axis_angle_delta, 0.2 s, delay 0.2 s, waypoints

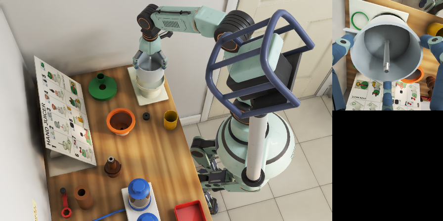R 392 -125 237, 0 0 -100, -27 96 0, 112, tips 0 -65 147, 55 31 147, -55 31 147. Base. Camera 113 863 1570, 10 -50 -86, -97 -26 4

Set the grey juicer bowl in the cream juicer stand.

position: 0.0 0.0 -5.0; rotation: 0.59 0.07 0.81 1.4; gripper: 9.7; thumb: 0.0 2.3 0.0; index: -3.2 -1.8 -0.3; middle: 3.2 -1.7 -0.3
base: -0.1 0.0 0.0
